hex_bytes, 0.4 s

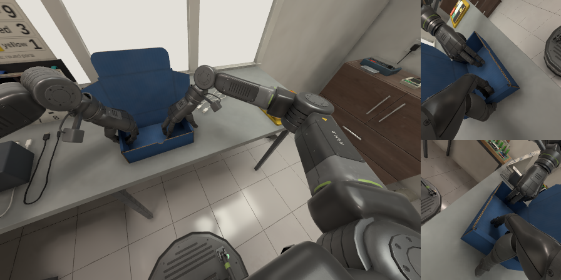R -73 427 371, 0 100 5, -89 2 -46, 96, tips 16 -14 122, 24 106 124, 6 105 126, -10 40 66, -22 39 59. L -257 403 288, -29 96 1, -85 -25 -47, 5, tips 15 -38 122, 23 -57 123, 6 -58 123, -10 -42 56, -22 -41 51. Base. Head -24 40. Camera 446, 8 79 61, 100 -10 0

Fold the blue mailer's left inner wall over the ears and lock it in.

8008008008008008000E07F17EB7EA80080080080080C8048008008008008008007F98247F69DC80F7FAFFF8008008007FB81A7F37FD80D7F58008008008008008008007FF7FD800800
